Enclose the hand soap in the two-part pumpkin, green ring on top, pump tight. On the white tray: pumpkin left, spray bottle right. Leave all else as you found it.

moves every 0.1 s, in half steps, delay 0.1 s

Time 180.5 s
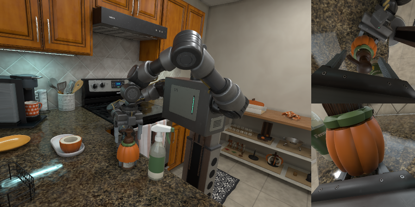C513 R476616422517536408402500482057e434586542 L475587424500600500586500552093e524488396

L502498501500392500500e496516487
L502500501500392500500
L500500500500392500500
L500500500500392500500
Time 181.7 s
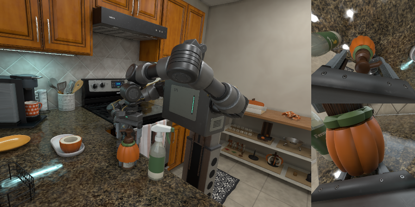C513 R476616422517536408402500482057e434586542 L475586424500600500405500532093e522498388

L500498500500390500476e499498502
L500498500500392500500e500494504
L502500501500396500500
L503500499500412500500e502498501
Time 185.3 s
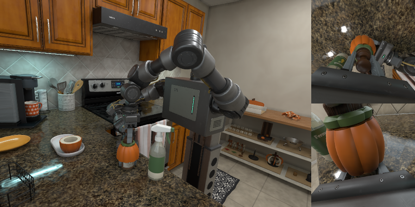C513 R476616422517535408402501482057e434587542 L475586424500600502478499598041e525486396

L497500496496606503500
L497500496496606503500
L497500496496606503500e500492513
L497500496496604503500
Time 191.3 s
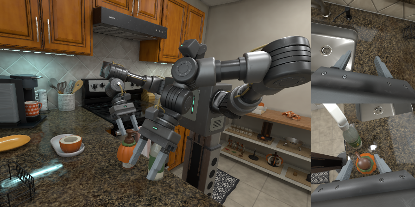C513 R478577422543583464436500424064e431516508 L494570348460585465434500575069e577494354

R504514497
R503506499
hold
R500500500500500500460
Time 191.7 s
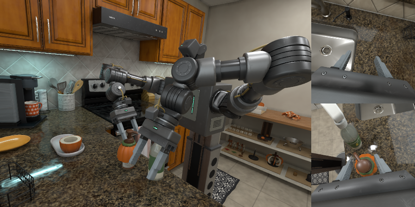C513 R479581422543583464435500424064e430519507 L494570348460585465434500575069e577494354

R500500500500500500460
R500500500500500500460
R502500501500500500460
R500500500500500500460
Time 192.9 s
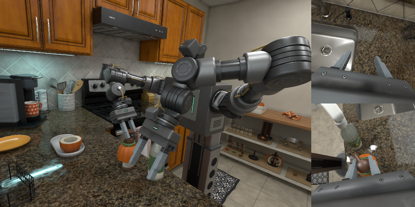C513 R479581422543583464436500423031e430519506 L494570348460585465434500575069e577494354

hold
R499500502
hold
hold
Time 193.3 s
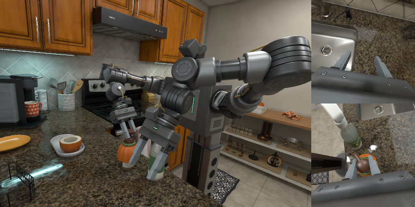C513 R479581422543583464436500423031e430519507 L494570348460585465434500575069e577494354

hold
hold
R499484502
R496466503500502500500
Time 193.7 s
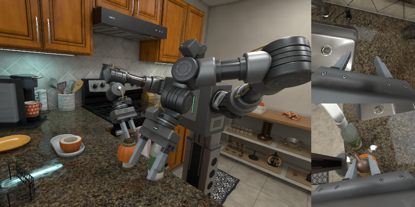C513 R479581422543583464436500423031e430519507 L494570348460585465434500575069e577494354

R483442503500516500500
R466432510499534502500
R443440516499558502500
R423460524498574499500
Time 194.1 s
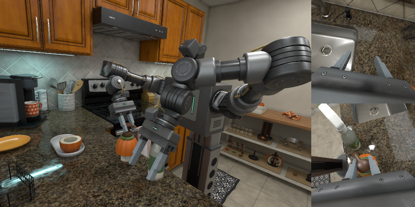C513 R475572422538583460427500431031e430513511 L494570348460585465434500575069e577494354

R410470527498586499500e492476561
R404472530500590500500e500466549
R404468530500592500500e508458533
R405470533500594500500e513458518
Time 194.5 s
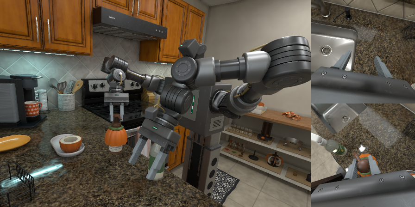C513 R458565427511583445402500481031e429508522 L494570348460585465434500575069e577494354

R406470535500592500500e521452502
R407470538500592500500e535430493
R415472536500582500500e545416487
R428474531501572503500e548420480
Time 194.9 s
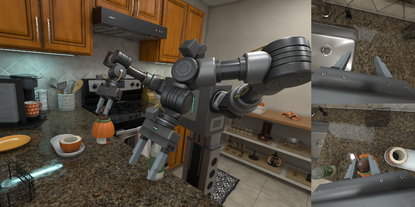C513 R437559435472583451413501550031e434494524 L494570348460585465434500575069e577494354

R447480525502554501500e542440479
R464484518502538501500e531462482
R478490512500524500500e520476488
R487494509500514500500e514482494
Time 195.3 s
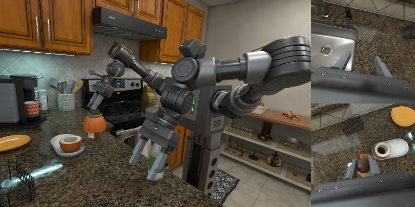C513 R427556439458583463434500575031e440487521 L494570348460585465434500575069e577494354

Re508488497
L502500501
hold
hold
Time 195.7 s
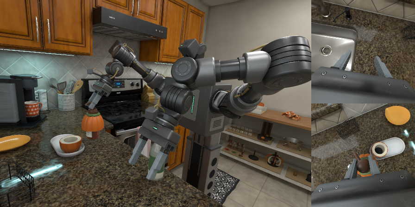C513 R425555440456583466439500579031e442484521 L494570348460585465434500575069e577494354

hold
hold
R487498504
R469502509
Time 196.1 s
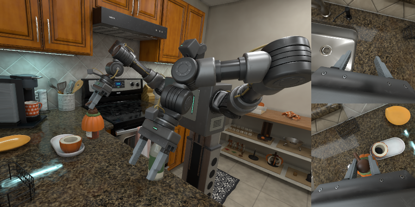C513 R425556440456583466439500579031e442484521 L494570348460585465434500575069e577494354

R440506517
R417510523
R402510527
R400512526
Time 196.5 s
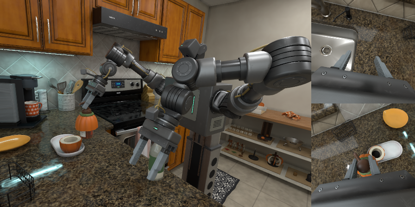C513 R415557442456583466439500579031e438488525 L494570348460585465434500575069e577494354

R415516522
R433522518
R461532512e487522507
R484540505e491520500
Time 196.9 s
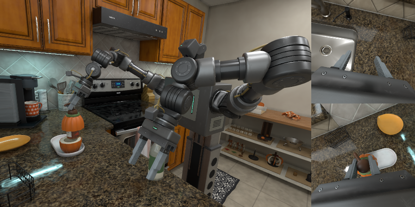C513 R396561447456583466439500579031e433495530 L494570348460585465434500575069e577494354

R497546501e490522497
R502548501
R503546499
R504544502
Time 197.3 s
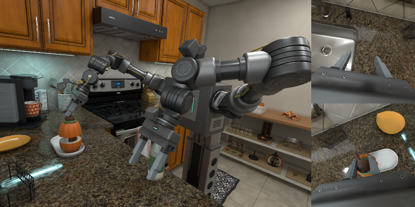C513 R394570447456583466439500579031e431500530 L494570348460585465434500575069e577494354

R502532501
R502518501
R502506501
hold
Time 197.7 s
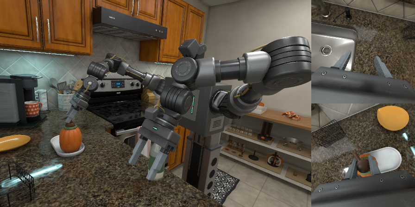C513 R394578447456583466439500579031e429504530 L494570348460585465434500575069e577494354

hold
hold
R502500501
R502502501500500500533
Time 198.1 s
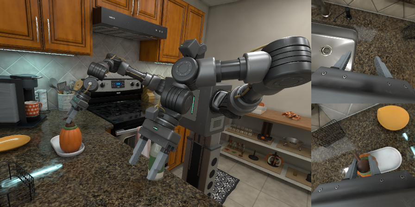C513 R394578447456583465439500579031e429504530 L494570348460585465434500575069e577494354

hold
hold
hold
hold
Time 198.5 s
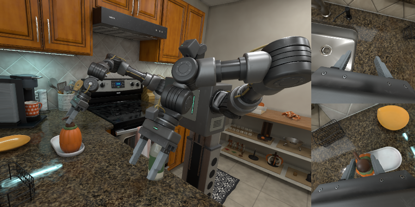C513 R394578447455583465439500579051e429504530 L494570348460585465434500575069e577494354

hold
hold
R500498500
R502492501
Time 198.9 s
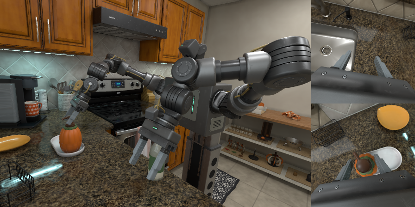C513 R394578447456583465439500579064e429504530 L494570348460585465434500575069e577494354

R506480505
R513458509
R525430513500498500500
R542416510500490500500
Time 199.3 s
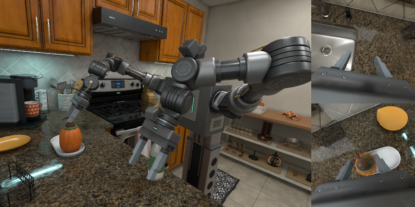C513 R395575448456583466439500579064e430502531 L494570348460585465434500575069e577494354

R568424494500472500500e521452529
R590448476500454500500e517464524
R604468458500440500500
R610484450500434500500
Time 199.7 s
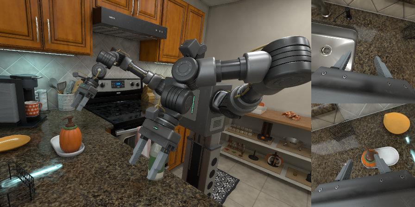C513 R408560447462582458426500567064e434493536 L494570348460585465434500575069e577494354

R614490448500430500500
R616492448501430498500
R617490449499428497500
R616488451498430499500e503500472
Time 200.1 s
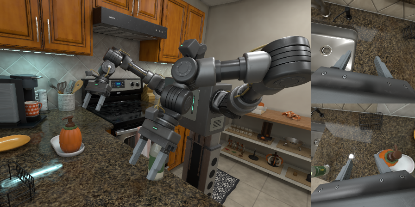C513 R430557438484583446404499527064e434493536 L494570348460585465434500575069e577494354

R616490453498430499500e505496462
R618490452500428500500
R617490454499428497500
R616490456499430497500
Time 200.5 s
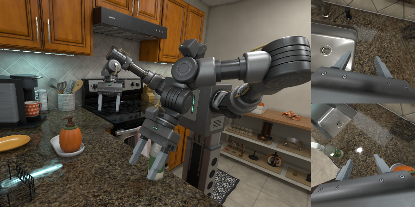C513 R457554427515582446404499472064e435492525 L494570348460585465434500575069e577494354

R616488457499430497500
R613488458498430499500
R612488460498432499500
R612488460498432499500
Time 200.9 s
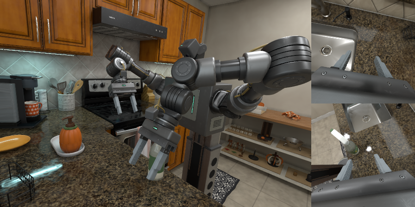C513 R477553420537582457424500435064e439492514 L494570348460585465434500575069e577494354

R607488465501434498500
R594492469501442498500
R573494476498454499500
R551494483498468499500
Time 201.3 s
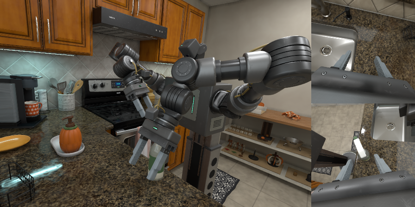C513 R498550413553582478461501408064e450490495 L494570348460585465434500575069e577494354

R529496492500482500500
R513498496500490500500
hold
hold
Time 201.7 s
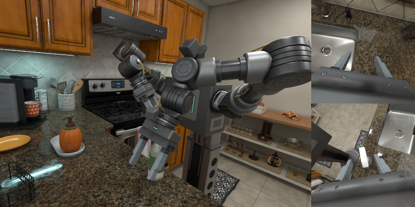C513 R506550410556582487477500403064e456489488 L494570348460585465434500575069e577494354

hold
hold
hold
R504516502
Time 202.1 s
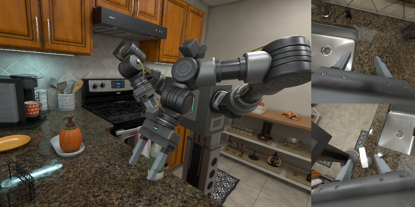C513 R506550410556582487477500403064e456489488 L494570348460585465434500575069e577494354

R509534500
R516556499
R521568497
R525570495
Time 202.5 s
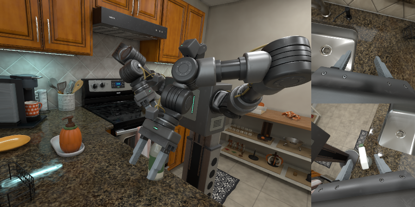C513 R508556410556582487477500403064e455492486 L494570348460585465434500575069e577494354

R523560494
R518542496
R512526499
hold
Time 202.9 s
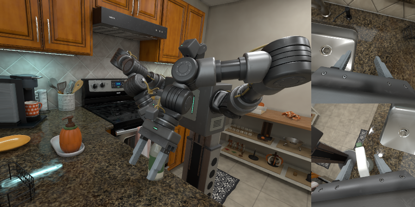C513 R512568409556582487477500403064e454499482 L494570348460585465434500575069e577494354

hold
hold
R500500500500500500460
R500500500500500500460
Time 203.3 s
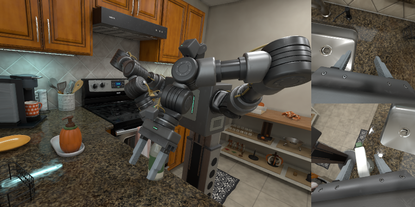C513 R513569409556582487477500403064e454500481 L494570348460585465434500575069e577494354

R500500500500500500460
R500500500500500500460
R499500502500500500460
R499500502500500500467
